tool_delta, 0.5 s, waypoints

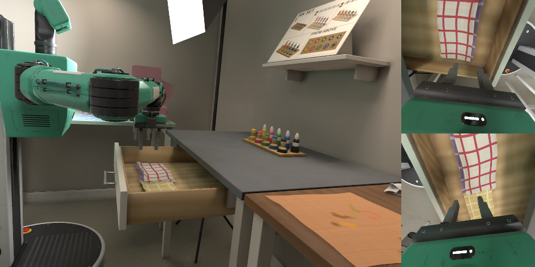R -177 224 938, 0 100 0, 94 0 33, 46. L -242 226 1114, 0 100 0, -95 0 -32, 46. Base. Camera 1040, 1 17 99, 100 -8 0

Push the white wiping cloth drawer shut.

R500515465500500500500 L500485465500500500500
